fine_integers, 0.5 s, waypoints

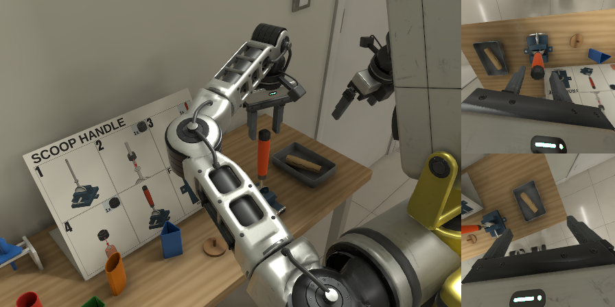R 429 -269 253, 40 -1 -91, -2 -100 1, 110. L 472 -24 250, 0 0 -100, 15 99 0, 50. Base. Camera -121 462 769, 66 -44 -61, -55 -83 0
42886,-26856,25298,30640,-255,6455,11000,47174,-2386,25044,2334,31328,-34,5001,0,0,0

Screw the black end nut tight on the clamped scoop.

42868,-26866,25312,30641,-254,6459,11000,44788,-1113,29240,794,30558,-917,11000,-2,-1,0
